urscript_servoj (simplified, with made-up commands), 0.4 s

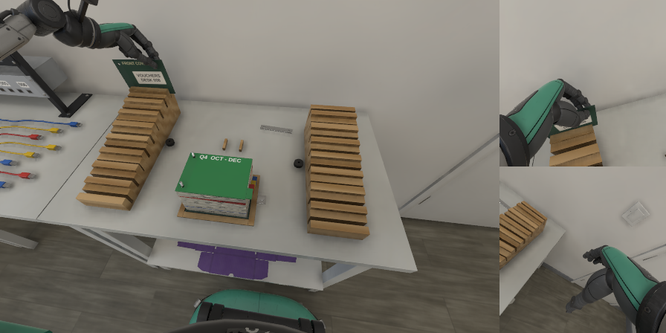R joints 116 105 -84 126 -93 76 -159, 404 -404 258, 1 1 -100, 100 0 1, 96, tips 15 -12 123, 21 106 124, 4 106 125, -13 107 122, -28 104 102. L joints 81 64 -66 75 98 -45 15, 665 356 191, 17 -48 -86, -98 -9 -15, 0, tips 15 -40 124, 24 -53 125, 6 -54 125, -9 -41 57, -21 -41 52. Torso joints 223. Base. Head 8 45. Camera 144 12 464, 59 10 -80, 14 -99 -2
right: servoj([2.0212, 1.8376, -1.4603, 2.1991, -1.6213, 1.3243, -2.7664])
right: rq_move(0)
right: set_thumb([0.015, -0.012, 0.123])
right: set_index([0.021, 0.106, 0.124])
right: set_middle([0.004, 0.106, 0.125])
right: set_ring([-0.013, 0.107, 0.122])
right: set_little([-0.028, 0.104, 0.102])
left: servoj([1.4136, 1.1221, -1.1454, 1.3080, 1.7164, -0.7883, 0.2592])
left: rq_move(255)
left: set_thumb([0.015, -0.040, 0.124])
left: set_index([0.024, -0.053, 0.125])
left: set_middle([0.006, -0.054, 0.125])
left: set_ring([-0.009, -0.041, 0.057])
left: set_little([-0.021, -0.041, 0.052])
set_torso([0.223])
set_base([0.000, 0.000, 0.0000])
set_head([0.1387, 0.7849])

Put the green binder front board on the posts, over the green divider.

left: servoj([1.6462, 0.9802, -1.1811, 1.0910, 1.7125, -1.1559, 0.3016])
left: set_thumb([0.016, -0.054, 0.119])
left: set_index([0.022, -0.045, 0.122])
left: set_middle([0.006, -0.049, 0.123])
left: set_ring([-0.010, -0.043, 0.056])
set_head([0.1398, 0.7842])
